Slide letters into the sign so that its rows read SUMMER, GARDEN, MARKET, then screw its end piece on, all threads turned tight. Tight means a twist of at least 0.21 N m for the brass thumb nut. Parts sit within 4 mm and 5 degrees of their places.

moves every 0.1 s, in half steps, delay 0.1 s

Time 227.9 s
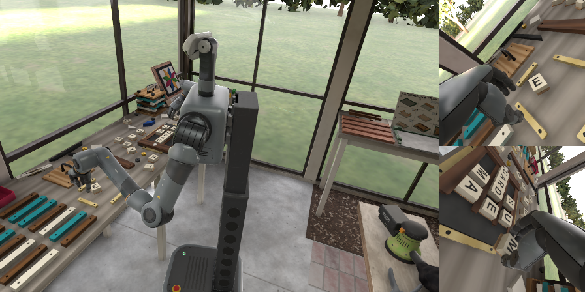C531 R434708688471594520444500417035t517520623i526572624m506572624r486542556e505642631 L366704488500600500577500436044t517484624i526423625m506422625r487460567e458680430

R482504480500466498500
R486504482498472500500
R492502490498484500500
hold
hold
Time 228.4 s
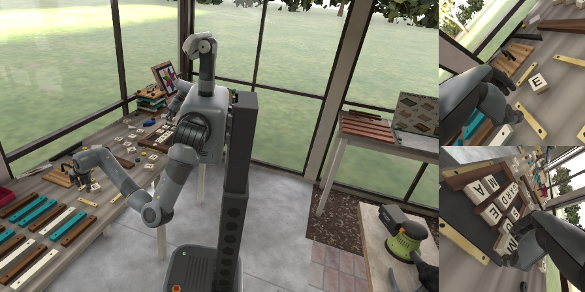C531 R430709683468594512465500406035t517520623i526572624m506572624r486542556e498642632 L366704488500600500577500436044t517484624i526423625m506422625r487460567e458680430

hold
hold
R500512500
R502524502498500498500
R502534504
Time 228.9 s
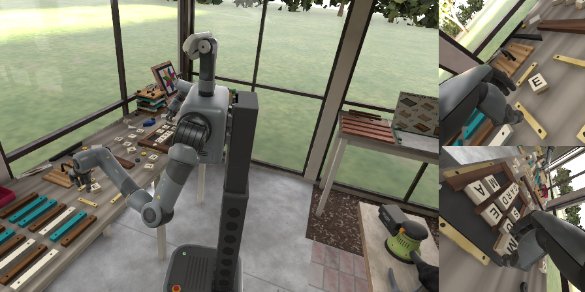C531 R430711684468594512465500406035t517520623i526572624m506572624r486542556e496643632 L366704488500600500577500436044t517484624i526423625m506422625r487460567e458680430

R500534504498500500500
R502532500
R500524498
R496514490
R492504482
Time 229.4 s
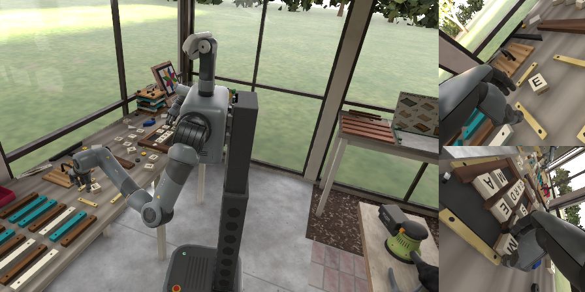C531 R430718684468594510465498406035t517520623i526572624m506572624r486542556e491646631 L366704488500600500577500436044t517484624i526423625m506422625r487460567e458680430

R491502472
R487504464t502515497i499493499m500493498e536502497
R483504452t501505500i500498500m500498500
R479504440t500499500i500501500m500501500
R479504444498498500500t500499500i500502500m500502500
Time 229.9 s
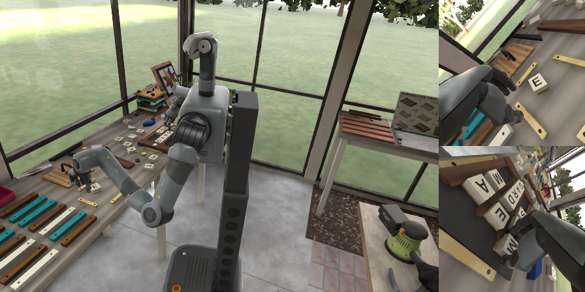C531 R427718675469594511465499406036t517519624i526571625m506571624r486542556e501647629 L366704488500600500577500436044t517484624i526423625m506422625r487460567e458680430

R485502456t500499500i500502500m500503500
R491500476t500499500i500503500m500503500
Rt500498500i500503500m500503500
Ri500503500
Ri500502500
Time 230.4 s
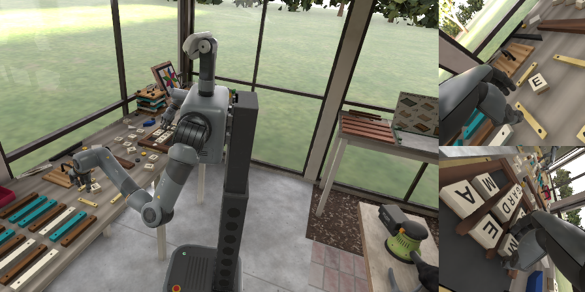C531 R424719667469594510466498406043t516516624i526575624m506576624r486542556e504648629 L366704488500600500577500436044t517484624i526423625m506422625r487460567e458680430

hold
R500490500i500501500
R500474500
R494454492t500495500i500505500m500506500r500499503
R484440480498500498500r500499505
R467444459498498494500t500496500r500499505e504474510
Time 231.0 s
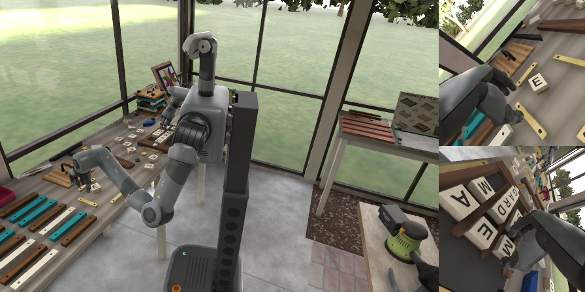C531 R423712666469594510466498406048t516514624i526579624m506579624r487542558e507645630 L366704488500600500577500436044t517484624i526423625m506422625r487460567e458680430

R449466437498496490500i500502500r500499506e488482510
R436486423496496488500r500499505e474494507
R432496418496496488500r500499504e462502505
R434500419496496488500r500500503e454506503
R434500419496496488500e448508501
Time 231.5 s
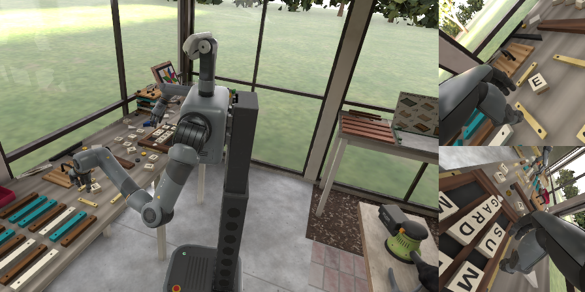C531 R408705648478597507469499405054t516511624i527582624m506582624r487540565e499643632 L366704488500600500577500436044t517484624i526423625m506422625r487460567e458680430

R434500419496498486500e440512499
R434502419496498486500e434514495
R434506421494496488500e430518488
R434510421496496488500
R434514421496496488500
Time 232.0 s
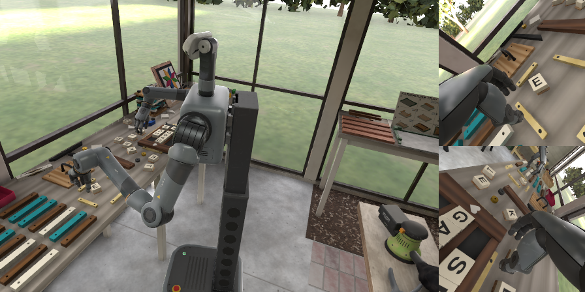C531 R392706628489599503472500404054t516511624i527582624m506582624r487540567e485646630 L366704488500600500577500436044t517484624i526423625m506422625r487460567e458680430

R436516421496496488500
R444514431498496490500
R457510449500498494500
R475506469
hold
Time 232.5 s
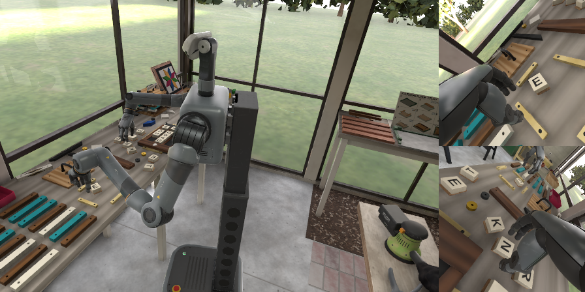C531 R376710609500600501475501403054t516511624i527582624m506582624r487540567e465651623 L365704488500600500577500436044t517484624i526423625m506422625r487460567e458680430

R500500498500500500500
hold
hold
R500510496498498500500
R500522494
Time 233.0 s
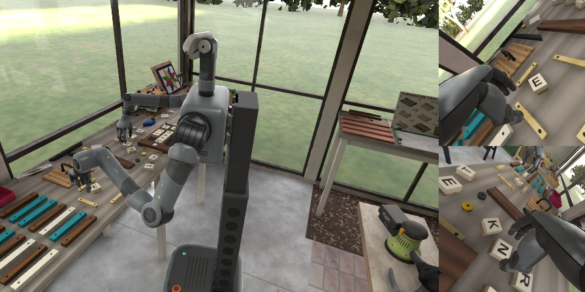C531 R376710608500600501475501403054t516511624i527582624m506582624r487540567e465651623 L366704488500600500577500436044t517484624i526423625m506422625r487460567e458680430

R502532494500498500500
R502534498t501503500i500497500m500498500
R500532498t501505500i500495500m500495500
R500526500
R500514500t500505500i500495500m500495500
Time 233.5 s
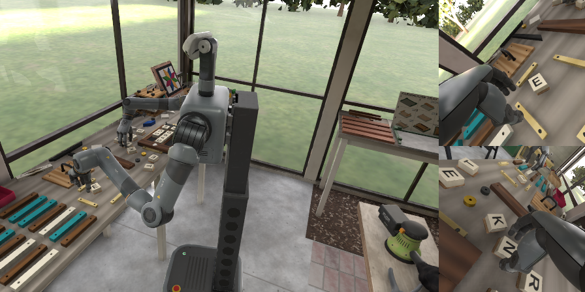C531 R376718607500600500476500403048t517514624i526578624m506579624r487540567e464654620 L366704488500600500577500436044t517484624i526423625m506422625r487460567e458680430

Rt500504500i500495500m500495500
Rt500504500m500495500
Rt500504500i500495500m500496500
Rt499500500i500496500m500495500
Ri500501500m500500501
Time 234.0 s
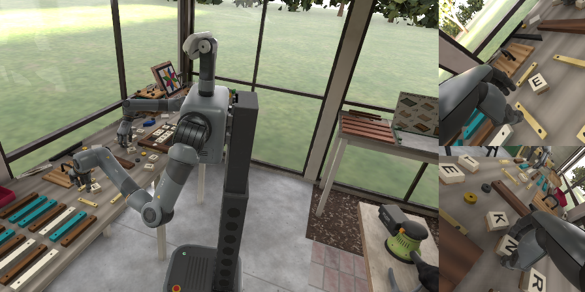C531 R376720607500600500476500403038t517518624i526572625m506573624r487540567e464655620 L366704488500600500577500436044t517484624i526423625m506422625r487460567e458680430

R500498500t501508498i500498499m500498499r500500499
R500480500t502517497i500495499m500495498r500500497
R502460500t502521496i499491498m500491497
R508440506500508500500t502518496i499490498r500500497
R514432512500518500500t501519496i499489498m500489497r500500497
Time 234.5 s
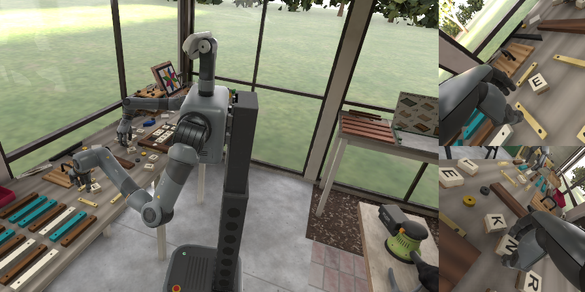C531 R376716607500600500476500403035t517521623i526572624m506572624r487541565e464653621 L366704488500600500577500436044t517484624i526423625m506422625r487460567e458680430

R522450520500528500500r500500497
R527476527498536500500m500490497r500500497e559484527
R529492531498538500500t502519496r500500497
R527498531500538500500
R527500529500540502500r500501497
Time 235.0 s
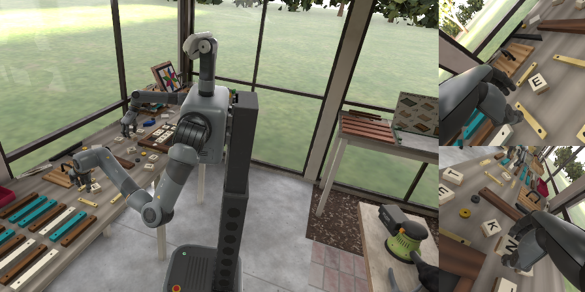C531 R382705614500600500449500414035t517521623i526572624m506572624r487541560e481648629 L366704488500600500577500436044t517484624i526423625m506422625r487460567e458680430

R529500529500540502500
R529500529500538500500
R529500529500538500500r500501499
R527500531500538500500
R527500531500538500500
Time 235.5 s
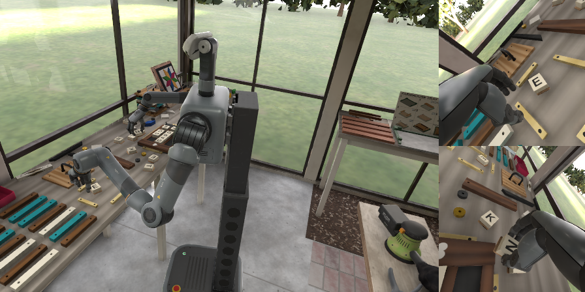C531 R390705622500600500421500439035t517521623i526572624m506572624r487542557e496645631 L366704488500600500577500436044t517484624i526423625m506422625r487460567e458680430

R527502529500538500500
R529502529500538500500
R529500529500538500500
R527500529500538500500
R527500529500540500500
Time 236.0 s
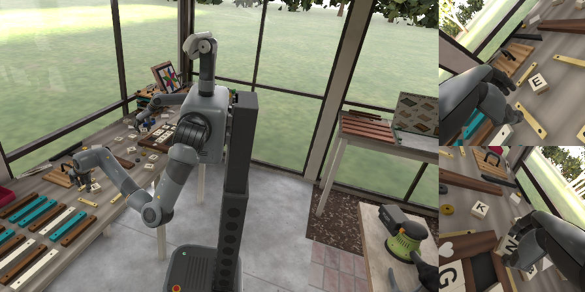C531 R398705630500600500404500471035t517521623i526572624m506572624r486542557e509643630 L366704488500600500577500436044t517484624i526423625m506422625r487460567e458680430

R527500529500540500500
R527500527502538500500
R527502529502538500500
R527500531500538500500
R529500529500538500500
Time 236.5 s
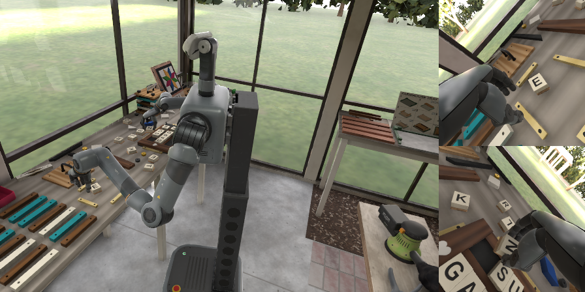C531 R405705638500600500400500507035t517521623i526572624m506572624r486542557e518647625 L366704488500600500577500436044t517484624i526423625m506422625r487460567e458680430

R527500529500538500500
R527502529500540500500
R527500529500540500500
R527500529500538500500
R527502529502538500500
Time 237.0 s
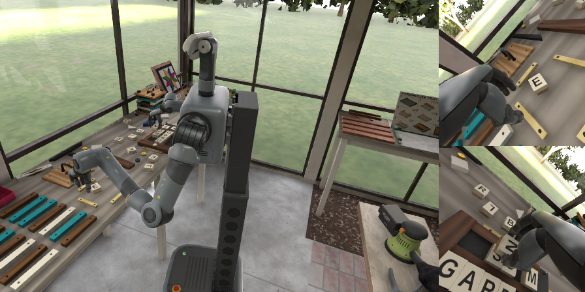C531 R413705646500600499409500543035t517521623i526572624m506572624r486542557e524654618 L366704488500600500577500436044t517484624i526423625m506422625r487460567e458680430

R527502531502538500500
R527502531500538500500
R527502531500540500500
R527502531500540498500
R527502531500538498500
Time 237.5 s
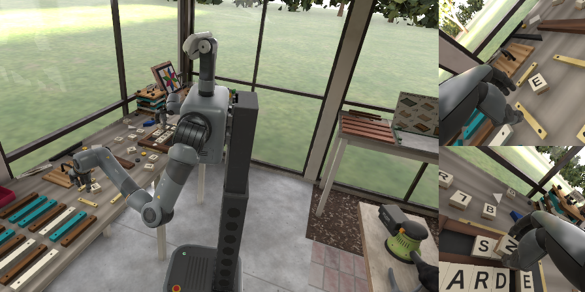C531 R421706654499600500431500572035t517521623i526572624m506572624r486542557e525660613 L366704488500600500577500436044t517484624i526423625m506422625r487460567e458680430

R525502531502538500500
R525502531502538500500
R527502531500540500500e492514492
R529502531500540500500
R527502531500538500500
